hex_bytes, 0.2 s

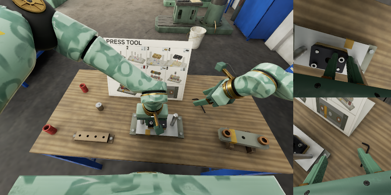R 236 410 296, -35 87 36, 71 -1 71, 70. L 19 480 213, -1 100 0, -100 -1 3, 22. Base. Head 0 54. Camera 551, 0 81 59, 100 0 0

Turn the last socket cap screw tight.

8008008008008008005D37FA7FD8057FC7F924ACD8800800800800800
